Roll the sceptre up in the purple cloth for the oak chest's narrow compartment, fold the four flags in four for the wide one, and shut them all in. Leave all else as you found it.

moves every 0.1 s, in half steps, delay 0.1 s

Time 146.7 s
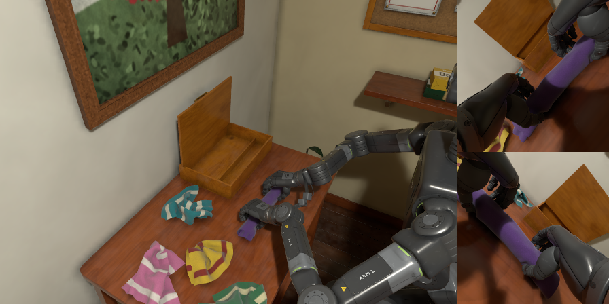C538 R545739482475595517408471527042t516514625i521574626m504568626r488565621l472568610e636706524 L524739451474595517560529425039t516488625i521431626m504436626r488437622l472438609e558697345

Rt500517498i500492499m500495498l500499500 Li500506499m500507499r500505500l500504500
Rt501529494i500486497m500492496 Li500508499m500509498r500505500l500504500
Rt502533491i500484496m500489496r500499500l500499500 Li500508499m501504498r500505500l500504500
Rt502533491r500498500 Lr500505500l500505500
Rm501488496l500499500 Lt499483498i500507498m501506497r500502500l501500500
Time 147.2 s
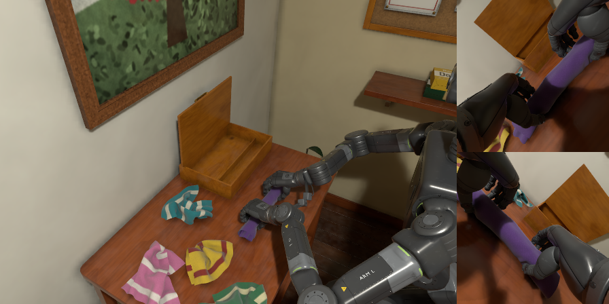C538 R545739482475595517408471527039t516516625i521572625m503568626r488565622l472566610e636706524 L524738451474595517560529425038t517491625i521435626m504440627r488444622l472444609e558697345

Ri499484496l500499500 Lt499472496i499512496m500509497
Rt501533491i499483496m501487496r500497500l500498500 Lt500462492i499517494m500511496l500498500
Lt500462491m500512495
Lt500462491i499518494m501513495r500503499l500501500
Rr500497499 Lt500462491l500502500
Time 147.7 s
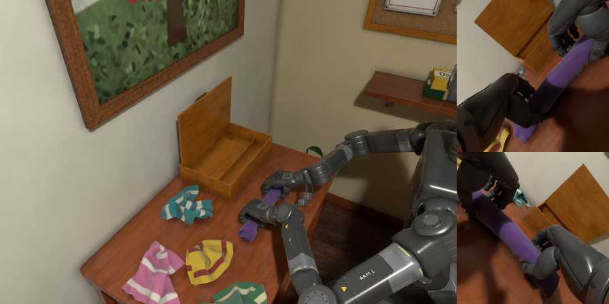C538 R545738482475595517408471527038t517517625i520572625m504568626r487564622l472564610e636706524 L524739451474595517560529425036t518489625i521435626m503440626r487444622l472444609e558697345

Lt500461491i500519494m502514495r500504499
Ri500483496l500499500 Lt500461490i500520493m501515494r501506498l500503500
Rt501533491m501486496r501495498 Li500521493
R502494500 L504494502m501516493r501506498
R500486500498498498500m501486495 L504486502498502498500
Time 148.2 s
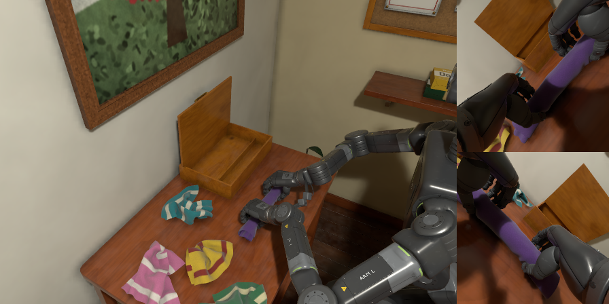C538 R545738482475595517408471527038t518517625i521572626m504568627r487563622l472563610e636706524 L524738451474595517560529425035t520487625i520434626m503440628r487445623l472447609e558697345

R500474500t500534491i500482496m500486495r500497499 L502472502
R500462500498500498500l500499500 L502462502498500498500
R502458500498500498500 L504460502496498496500i500521493r501506497
R500456500496498496500t500535490m501485495e486474507 L502458502496500496500m500516493
R498458500496498496500i499482495 L502458502496500496500
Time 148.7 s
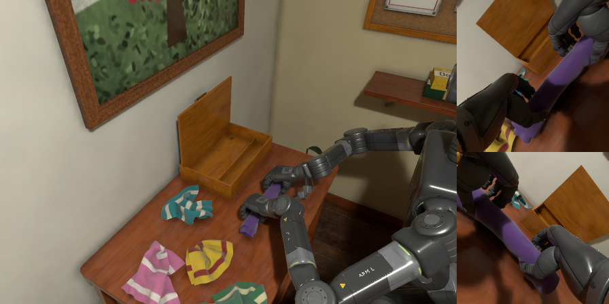C538 R545732482478596515407474527038t518517625i521571626m503567627r487562621l472562609e634703525 L524731451477596514561525425035t521487625i521435626m505440628r487446622l472447609e556693346

R498456500496498496500 L502458502496500496500t497461490i499521493l500501500
R500458500496498496500l500499500 L502460502496500496500r501505498
R500458500496498496500t500536490i500482495 L502460502498500496500i499522493
R500466500r500497499 L502466502498500496500m501516493
R500472500498498498500 L502474502498500496500
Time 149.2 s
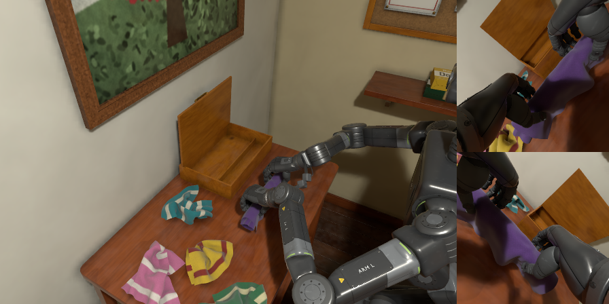C538 R545722483482598512406480527036t518517625i520570626m503566627r487562621l472561609e631698526 L524722451481597512562521425035t522488625i521435627m504441628r487446622l472448609e553688348

R502482498i500482495m501485494 L504484500498500498500t497460490
L504492500i499522492m501516493l500501500
hold
hold
Lm502516493
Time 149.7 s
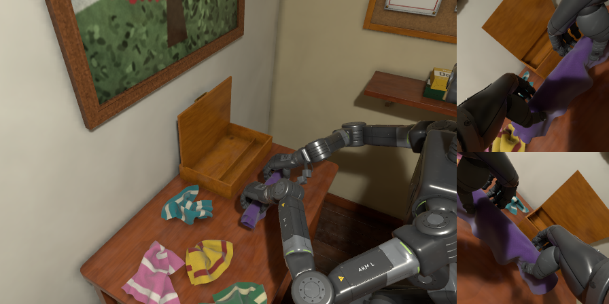C538 R545719483483598511406481527036t518517625i520570626m503566627r487562621l472561609e630696526 L524719451482598511563520425034t521488625i521435627m503441628r487446622l472449609e552687349

hold
hold
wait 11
R500496500496500496500 L500496502496500496500
R496496502495500492500 L498496504493500490500e491484515
R492494505491500485500 L494494508489500483500i498522492
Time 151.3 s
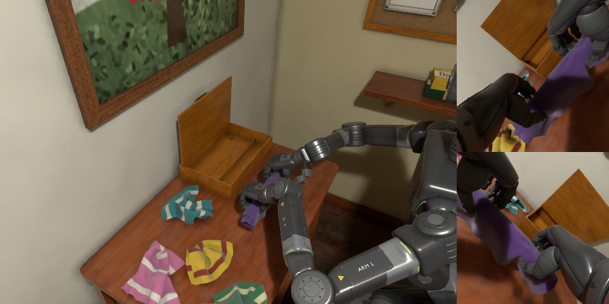C538 R544719483486599509405483527036t519517625i520570626m503566627r487562621l472561609e630696526 L523719451484598509563517425035t521488625i522435627m504441628r487446622l472449609e552686349

R492494505487498481500 L492494507487502479500
R492494505485498479500 L494494508485502477500t497459489
R492494505485500477500 L494494508485500477500
R494498504485500477500 L494498506485500477500
R496502504485500479500 L496504506485500477500
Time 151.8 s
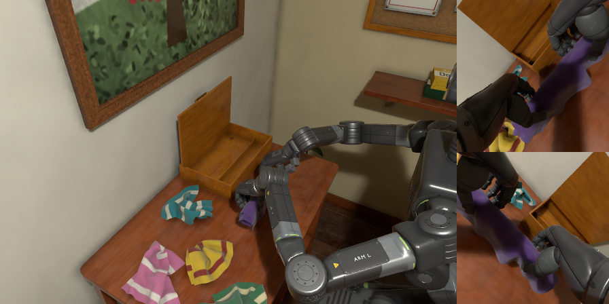C538 R542719484504600497404505528036t518517625i520570626m503566627r487562621l472561609e626692524 L522719452503600497564496424034t521488625i520436627m503441628r487446622l472449609e549682357

R498512502485500479500 L498512506485500477500
R498520502485500479500e487494491 L500520504485500477500
R502528500487498481500 L502526502485500479500
R506528496487498483500 L506528498487500483500
R510528495487500481500 L510528497489500483500
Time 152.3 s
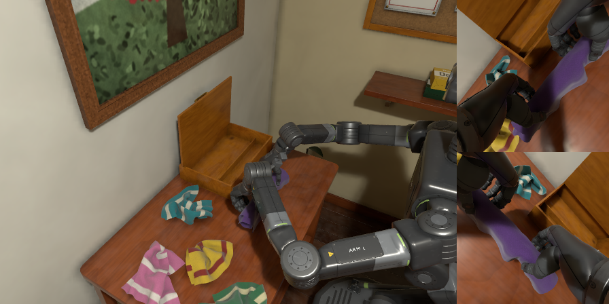C538 R542724484523596485407527526036t519517625i520570626m503566627r487562621l472561609e622691522 L521724452523596484561473425034t521488625i520435627m503441628r487446622l472449609e547681366

R512526493489500481500 L514528495487500481500
R515524491489500481500 L514526493487500481500
R517524489487500481500 L517524491487500481500
R519522487485500481500 L519522489487500479500
R519520487487500481500 L521522489485500479500
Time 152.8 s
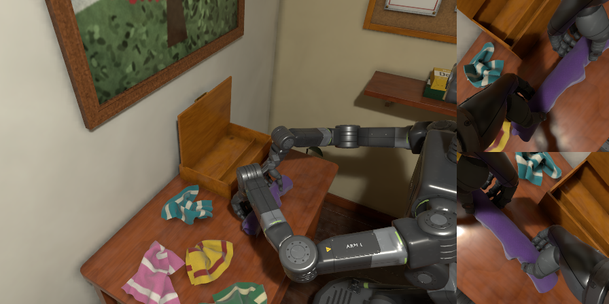C538 R546731482540588474414545522036t519517625i520570626m503566627r487562621l472561609e620693518 L525731450539588474555455429034t521488625i520435627m503441628r487446622l472449609e547683371

R521518487489500481500 L521520489487500481500
R521518487489498483500 L523520487489500483500
R521516485489498485500 L523518487489498485500e501502510
R523514485491500487500 L523516487491498487500
R521510487493500492500 L521512489493500490500
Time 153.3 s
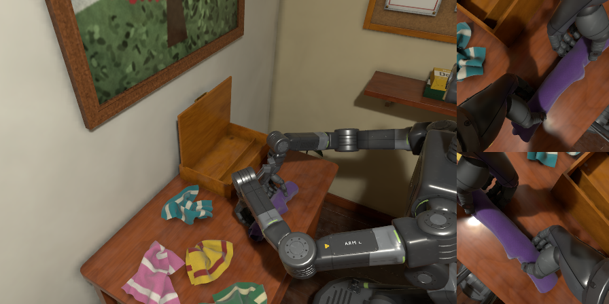C538 R551736478553577466422561516036t519517625i520570626m503566627r487562621l472561609e619695515 L530736446552578465547440435034t521488625i520435627m503441628r487446622l472449609e548685375

R515508491494500494500 L517510491495500492500
R508502495
hold
R502498498500500500500 L504498500
hold
Lt498460490m501515493
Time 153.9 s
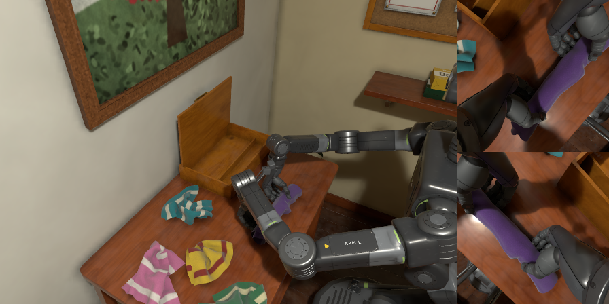C538 R554738476556574463425564514036t519517625i520570626m503566627r487562621l472561609e620697515 L533738445556574463543436437034t521488625i520435627m503441628r487446622l472449609e548685375

R502496498t499531492i501486496m501489495r501500500l500502500 Lt498464492i500518494m501512494r501501499l499497501
R504494498t497516497i501497499m501501498r500509501l499512501 Lt495480497i501503498m501497497r499489501l497487502
Rt496499499i501509500m501513498r500518501l500518501 L504496500500502502500t494496499i502487499m501482498r500480501l499473501
R504494498500502502500t496493500i501511500m501514499r500516500l500516500 L504492500t495502499i501485498m500481498r501477500l501471500
R504492498502502502500t497490500i501510500m501515499r500512500l501513499 L504492500t495506499i501486498m501484497r501484499
R506494500t499492500i500506499r500507499l501508499 L502492498502500502500t498506500i501490499m501490498r501490499l502490498
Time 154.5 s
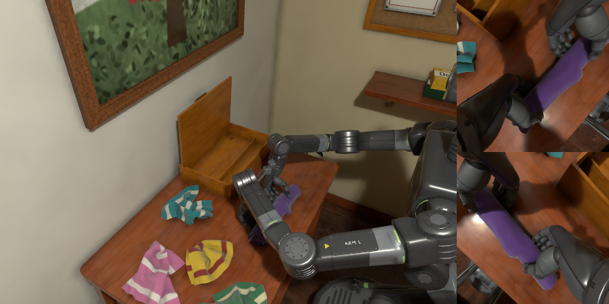C538 R554737476555574463424564515048t515515625i521580626m504578626r487578622l472578610e620697515 L533737445555575462543436436047t516485624i521422625m503424626r487425623l471421611e548685375

R506494500t500498500i500501500m500507499r500504500 L502494498502502502500t499502500i500496500m501495499r500494499l501496499
R506496500500502502500 Li500501501
Ri500499500 L502496500
R502498500500500500500 Lt501500500i500502500
Ri500499500
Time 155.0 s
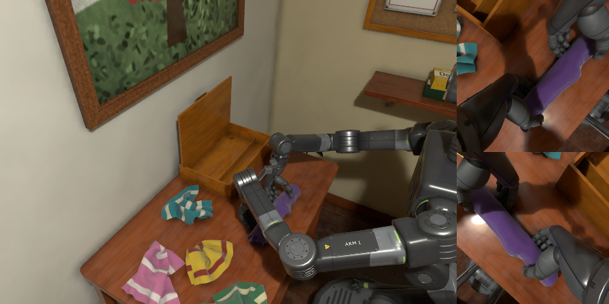C538 R555736476554575463424563516058t515511625i521583625m504585624r487583622l472584610e621698516 L533736445554575463543437436057t514489624i521417626m504417625r488417622l472415609e548685375

R502498500m499501501
Rm500500501
R504496500504500504500 L502496500502500504500
R504492500507500510500m500499501 L504492500507500510500
R506488498511500519500m500498500 L506486498513500519500
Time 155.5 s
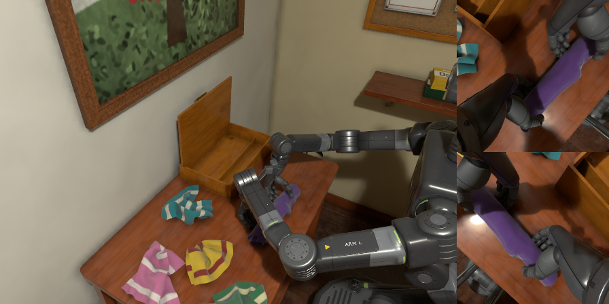C538 R555736476553577464423561517058t515511625i521583626m504585625r487583622l472584610e621697516 L533736445553577463544438435057t515489624i521418625m504417625r488417622l472415609e548685374

R506484496516500525500 L506482496516500525500
R506482496520500529500 L506482496520500529500
R506482496520500531500 L506486496520500529500
R508488496520500529500e521500521 L508490495520500531500
R510494495520500529500 L510494495520500529500
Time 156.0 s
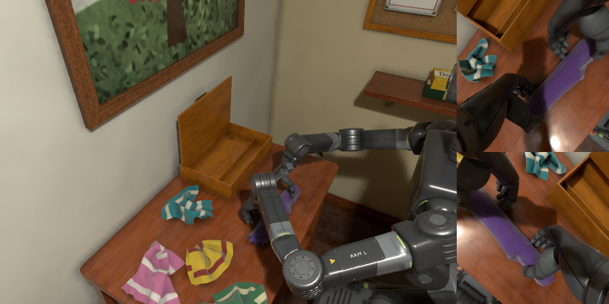C538 R555733476532592478411537525057t515511625i521582626m504583625r487583622l472584610e626699521 L534733445532592477557462427057t515489624i521418625m504417625r488417622l472415609e549685362

R510498495520500529500 L510496495520500529500
R510498495520500529500 L510496495520500529500
R510498495520500531500 L510498495520500529500
R510498495520500531500 L510500495520500529500
R510500495520500529500 L510500495520500531500
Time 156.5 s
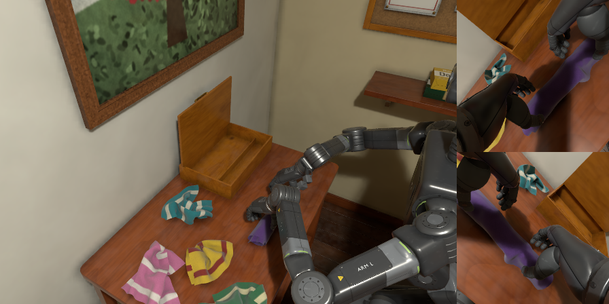C538 R556733475505600497405505529057t515511625i521582626m504583625r487583622l472584610e631701524 L535733444505600496563494423057t515489624i521418625m504417625r488417622l472415609e552688349

R510500495520500529500 L512500495522500531500e521512459
R510504495520500531500 L510504495522500531500
R510510497520500531500 L510510495520500529500
R510516497520500529500 L510514497520500529500
R508518496520500529500e516518497 L508516496520500531500
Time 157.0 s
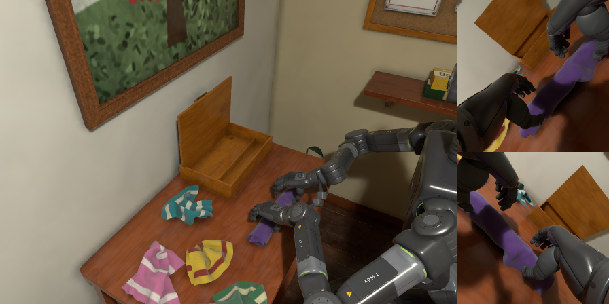C538 R557734474477596515408474528057t515511625i521582626m504583625r487583622l472584610e636705525 L536734443477596515560526424057t515489624i521418625m504417625r488417622l472415609e558692339

R508516496518500527500e512514495 L506516496518500527500
R506512496515500521500 L506512498515500521500
R504506498509500513500 L504506498507500514500
hold
R502498500500500502500
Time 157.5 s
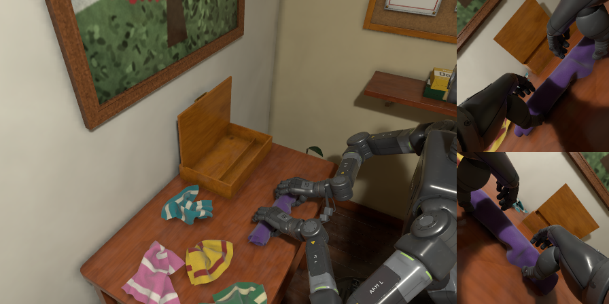C538 R558737474460588527414454523057t515511625i521582626m504583625r487583622l472584610e639709524 L536737443460588526553546429057t515489624i521418625m504417625r488417622l472415609e566700334

L502498502500500500500
Rl500501500 Lt500499500i500501500
Rt500504500i500495500m500495500r500495500l500496500 Lt500495500i500505500m500505500r500505500l500504500
Rl500496500
Rt500504500i500495500m500495500r500495500 Lt500495500i500505500r500505500l500504500
Rt500504500i500495500m500495500r500495500l500497500 Lt500496500i500505500m500504500r500505500l500504500
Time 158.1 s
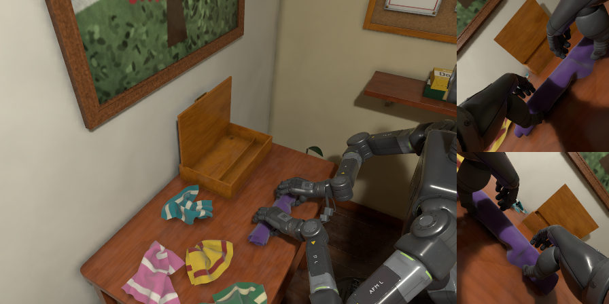C538 R558737474460588527414454523049t515514625i521578626m504579625r487579622l472581610e640709524 L536737443460588526553546429049t515485624i521422625m504421625r488421622l472419609e566700334

Rt500504500i500494500m500495500r500495500l500497500 Lt500496500i500505500m500504500r500505500l500504500
Rt500504500i500494500m500495500r500495500l500497500 Lt500496500i500505500m500504500r500505500l500504500
Rt500504500i500494500m500495500r500495500l500497500 Li500505500m499504500r500505500l500504500
Rt500505500i500494500m500495500r500495500l500497500 Lt500496500m499504500r500505500l500504500
Rt500505500i500493500m500495500r500495500l500497500 Li500505500m500504500r500505500l500504500
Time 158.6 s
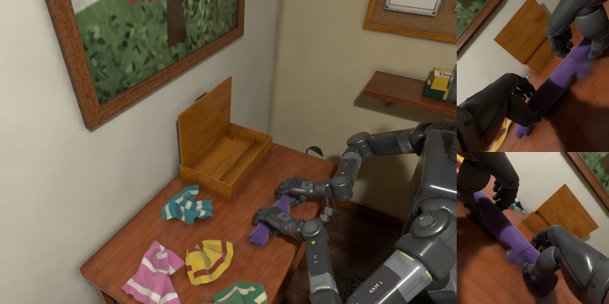C538 R558737474460587527414454523040t515518625i521574626m504572625r487572622l472577610e639709524 L536737443459588526553546429040t515481624i521427626m504427625r488429622l472424609e566700334

Rt500506499i500497499m500495500r500494500l500497500 Lt500496500i500506500m500504500r500505500l500504500
Rt500507499m500495500r500494500l500496500 Lt500495500m500504500r500505500l500505500
Rt500502500m500494500r500494500l500496500 L500500500i500502499m500504500r500505500l500505500
Rm500496499r500494500l500496500 Lt500494500m500504500r500505500l500505500
Rt500510498i500494499r500500499l500494500 Lt500499500m500505500r500505500l500506500
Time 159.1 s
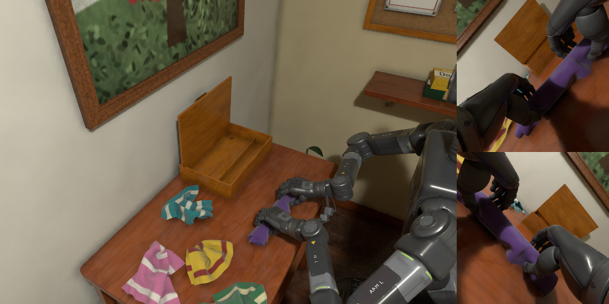C538 R558737474460587527415453523037t516519625i521573626m504568626r487563622l472571610e639709524 L536737443459588526553546429036t515480625i521427626m504432625r488436622l472431609e566700334

Rt501519496i500490498m500495497r500501500l500494500 Li500501500r500505500l500506500
Rt501525494i499487497m500493497 Lm500506500r500506500l500506500
Lm500506499r500506500l500506500
Lt500490499i500503500m500502499r500497499l501497500
Rt500519495i500487498m501493498 Lt500482497i500507499m501504498
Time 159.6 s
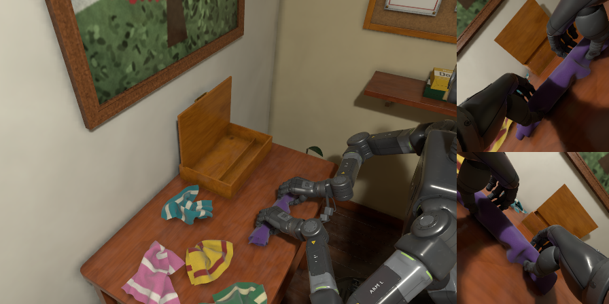C538 R558737474460587527415453523033t517523624i520573625m503569626r487563622l472565610e639709523 L536737443459587526553546429037t516483625i521428626m503435626r487441623l472440609e566700334

Rt500517496i500488498 Lt501474494i500511497m501506497
Rt499514496i501489498m501494498 Lt501475493m501508497r500499500l500499500
Rt499514497 Lt500476494
Rt499515496m500493498
Rt499516496i500488498
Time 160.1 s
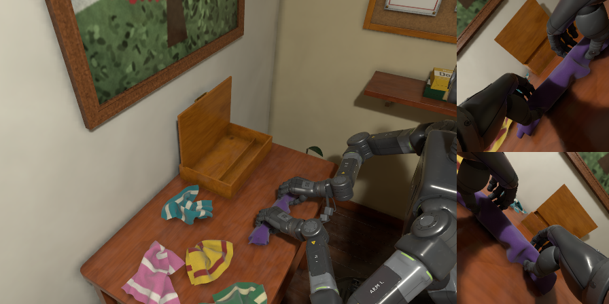C538 R558737474460587527415453523033t517523624i521573626m504568626r487563622l472565610e639709524 L536737443459588526553546429032t517477624i521427625m504432626r487437622l473436609e566700334

Rt499518496m500493498
R500504502498498498500t500519495i500487497 L500502502500500498500
R498504502496498492500t500520495i500486497m501492498 L498502504496500494500
R496502504491500485500 L496500506491500487500
R494502506487500479500 L492500507485500481500
R490500507484498475500t499519495 L490500507484502475500
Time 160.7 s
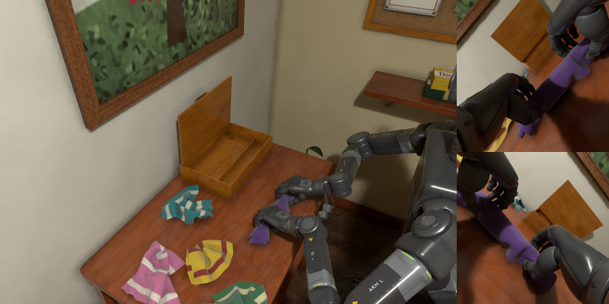C538 R557737474465591523412460525032t518524624i521573626m504568626r487563622l472565610e639709524 L536737443465591523556540428031t518476624i521427625m504432626r487437622l473436609e564699335

R490500507482498471500t498518496i500487498r500497499 L490502507482502471500t499481495
R490502507480498469500t497516496i500488498m500493498 L490502507480500471500t498486497i500509499m500507498
R490502507482498471500m500493498e484480505 L490504507480500473500t498489497i500507499
R492504505482498471500l500499500e484480503 L494506506480500471500
R496508506482500471500t497514497e486484501 L496508504478500469500t498486497r500502499
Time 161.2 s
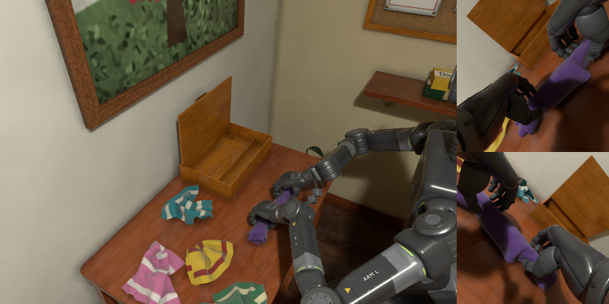C538 R555735475488599507405487529031t519523624i520572625m504567625r487561621l472565610e635704525 L534736444487599509562515423031t518476624i521427625m503432626r487437622l473436609e557692342

R494504508482500473500t498511498i500492499m500495499 L492504504478500471500r500502499
R496508508482500471500t498505499i500496499m500497499 L494506504478502471500t498493499i500504500m501505500r500501500
R496512508482500471500i500497500 L496510504480502471500t498496499m501504500r500499500e482482539
R494514508482500471500t498505499i500497500m500498500l500499500 L494512506480500471500r500499500
R496510506482498471500t498507499i501496500 L496512502480500471500t499493499i500504500m500505499l500501500
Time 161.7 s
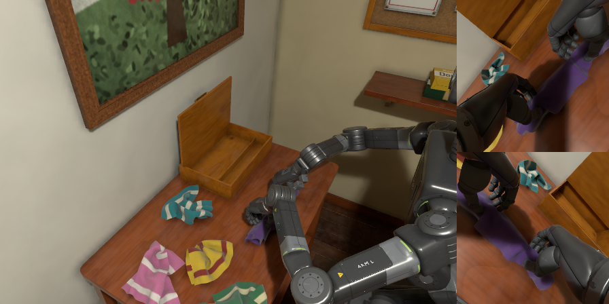C538 R554735476513599491406515529027t517525624i520569625m503566625r487561621l472564610e631700524 L533735445513599491562485423027t517474624i521430625m504434626r487438621l473436609e552687351

R498510506482498471500t498507499 L496512500480500473500t499490499
R498508504482500473500 L498510502480500473500t499492499i500504499m500504499
R496508504482500473500 L496510504480500473500
R498506504482500473500t498510498 L498510502482502473500m500504499l500501500
R498506504482500473500 L498508502482502473500
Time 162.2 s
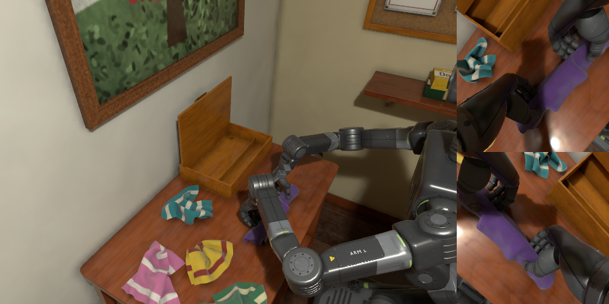C538 R553736477537589475413543524030t517522625i521569626m503564625r487561621l472563610e626698521 L532736446537590475555457428028t517476625i521431625m504436625r487438621l473437609e548685363

R498508504484500473500t498510498 L498508502482500473500
R498508504482498473500 L498508502482500473500
R498508504484498475500 L498508502482500475500
R500506502487500481500 L498508502485500481500t499491498i500502500
R502504500491500485500m501499500 L500506500491500487500t499492498
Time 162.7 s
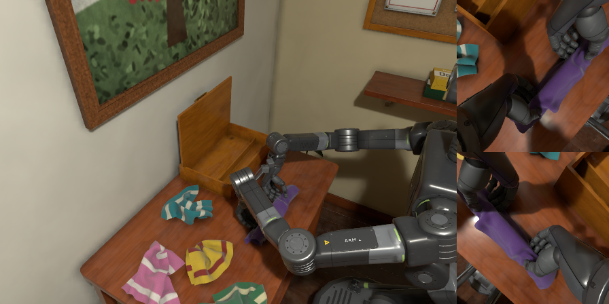C538 R552737477556573462425565515025t517525624i521567625m504563625r487561621l472563610e619695515 L531737446556573462542435437024t516475624i521433625m504438625r487438621l473438609e548684377

R504504500t499509498i499496499m501498500l500499500
Rt499510498i499496499 L502502498498500498500m500502500
R504502500500500500500t499511498i499495499
Rt500512497i500495499m500497499
Rt500514497i500495499 Ll500501500
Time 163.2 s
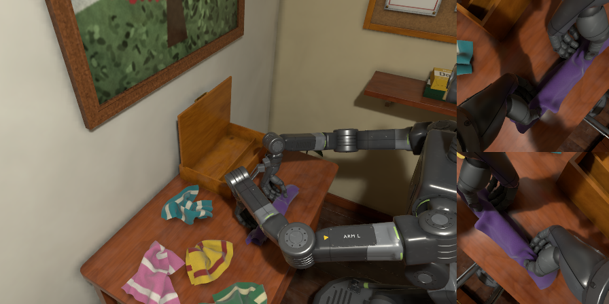C538 R552737477560569459429569513023t517526624i521565625m504562625r487561621l472562610e617694513 L531737446560569459538431439022t516474624i521435625m504439625r487438621l473438609e548683382

Rt500515497i500494499m500497499r500499500l501499500
Rt500515496m500497499
Rt500513497i500495499m500497500l500498500 Lt499493499
Rt500508498i500496499m500497500r500499500l500498500
Rt500502500l500498500
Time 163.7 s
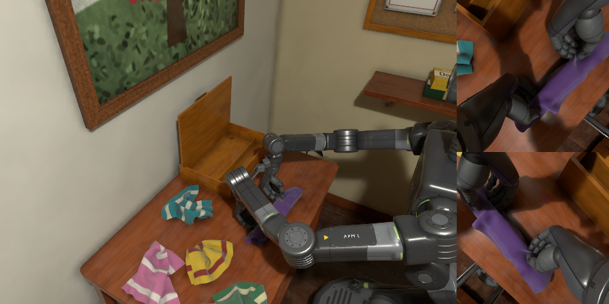C538 R553737477560569459429569513002t517541621i521559624m504558624r487560621l472561610e618695513 L531737446560569459538431439020t516473624i521435625m504440625r487438621l472439609e548683382

Rt499496502i500501501l500497500 L504502498i500501500m500501500
Rt499496502i500500501 Lt499493499
Rt499498501l500498500 Ll500501500
Ri500498500m500499501l500498500 Lt499492499i500501500m500502500
Rt500504499i500497499m500498500
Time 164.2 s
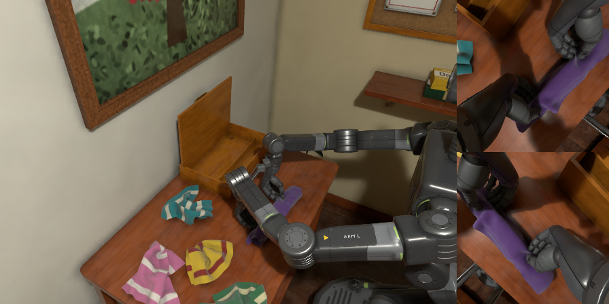C538 R553737477560569460429569513003t516539622i521558624m504556624r487559621l472557610e618695513 L531737446560569459538431439019t516472624i521436625m504440625r487438621l472439609e548683382

Rt500502500i500499500l500498500 Li500501500l500501500
Ri500499500m500498500 Lt500492498i500502500m500501499l500501500
Lm500501499l500502500
Rt500501500i500499500m500498500l500499500 Lt500491498
Ri500499500 Lr500499500
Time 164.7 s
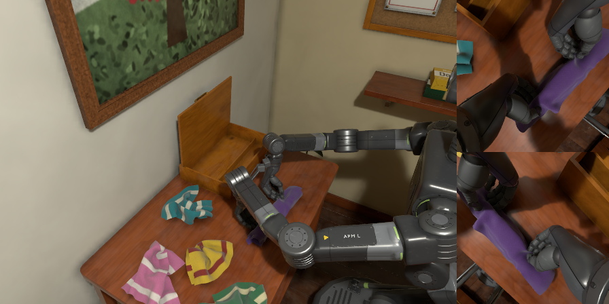C538 R553737477560569460429569513000t516541622i521556624m504554624r487559621l472555610e618695513 L531737446560569459538431439017t516472624i521438625m504442624r487438621l472441609e548683382

R502498498t500495501i500504501m500505501r500505501l499505501 Lt499497499i500496500m500496501r500495501l499495501
R502496498t499481503i500516502m499518502r500515501l498515502 L502502500t498507500i500487501m500485501r500488501l499487502
Rt499472502i500525501m500523501r500519501l500526500 L502500500502500502500t498516500i500481501m500478501r500482501l500479500
R502494500502500502500t499475501i500522500m500524500l500521500 Lt498517500i500484500m500483500r500485500l500483500
R502494500r500511499l500515498 L502494498t499513500m500488500l501489499
